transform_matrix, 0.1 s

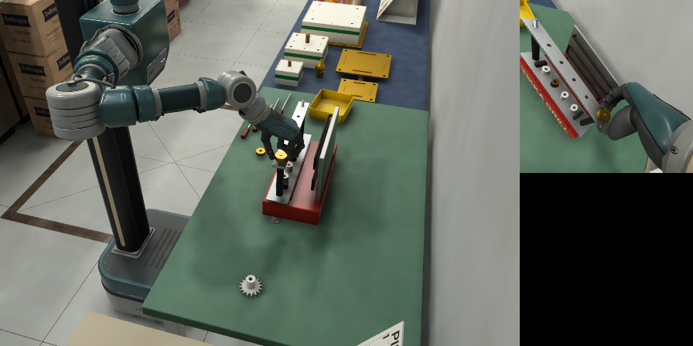R 539 -228 196, 1 -1 -100, 92 39 0, 24, tips 15 27 124, 25 65 125, 7 68 125, -10 43 56, -22 42 51. Base. Camera 733 -1131 918, -20 74 -65, 96 27 1
matrix: -0.388 0.922 0.007 0.539 0.922 0.388 -0.011 -0.228 -0.012 0.002 -1.000 0.196; gripper: 0.024; thumb: 0.015 0.027 0.124; index: 0.025 0.065 0.125; middle: 0.007 0.068 0.125; ring: -0.010 0.043 0.056; little: -0.022 0.042 0.051
base: 0.000 0.000 0.000

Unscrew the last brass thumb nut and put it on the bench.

matrix: -0.154 0.988 0.012 0.541 0.988 0.154 -0.009 -0.229 -0.011 0.010 -1.000 0.197; gripper: 0.026; thumb: 0.014 0.026 0.124; index: 0.024 0.066 0.125; middle: 0.007 0.070 0.125
